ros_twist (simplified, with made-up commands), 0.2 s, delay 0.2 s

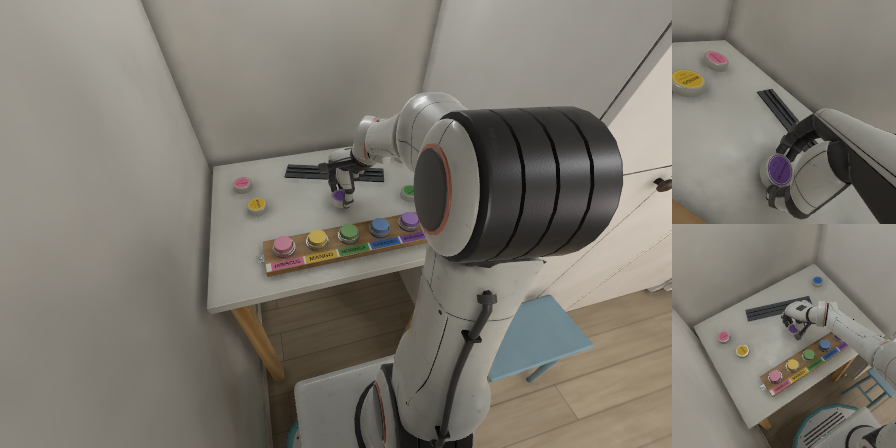R 629 -42 44, 0 1 -100, 100 8 0, 53, tips 21 30 177, 34 104 178, 9 104 178, -14 58 84, -31 58 76. Camera 18 136 622, 65 -17 -75, -25 -97 0

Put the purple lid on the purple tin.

twist: {linear: {x: -0.135, y: -0.144, z: 0.047}, angular: {x: 0.01, y: 0.00, z: -0.04}}
gripper: {position: 0.038}
thumb: {thumb_x: 0.000, thumb_y: 0.000, thumb_z: 0.000}
index: {index_x: 0.000, index_y: 0.000, index_z: 0.000}
middle: {middle_x: 0.000, middle_y: 0.000, middle_z: 0.000}
ring: {ring_x: 0.001, ring_y: 0.004, ring_z: -0.006}
little: {little_x: -0.002, little_y: 0.003, little_z: -0.007}
